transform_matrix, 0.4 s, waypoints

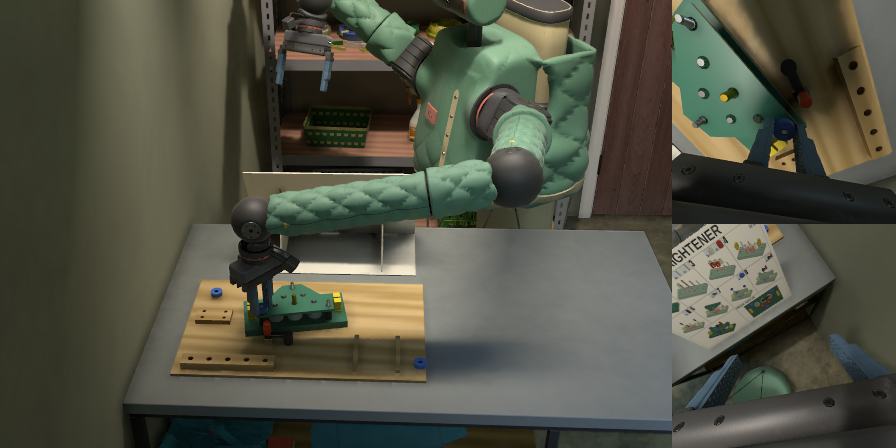R 550 -21 329, 33 27 -90, 64 -77 0, 110. L 863 448 74, 0 0 -100, 95 32 -1, 25. Base. Camera 1322 1781 1140, -36 -77 -53, -90 44 -2
right matrix: 0.691 0.641 0.335 0.550 0.580 -0.767 0.274 -0.021 0.433 0.005 -0.902 0.329; gripper: 0.110
left matrix: -0.321 0.947 -0.005 0.863 0.947 0.321 -0.003 0.448 -0.001 -0.005 -1.000 0.074; gripper: 0.025
base: 0.000 0.000 0.000

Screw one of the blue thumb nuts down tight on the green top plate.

right matrix: 0.691 0.641 0.334 0.550 0.579 -0.767 0.275 -0.021 0.433 0.004 -0.902 0.329
left matrix: -0.159 0.987 -0.001 0.863 0.987 0.159 -0.002 0.449 -0.001 -0.002 -1.000 0.074; gripper: 0.022
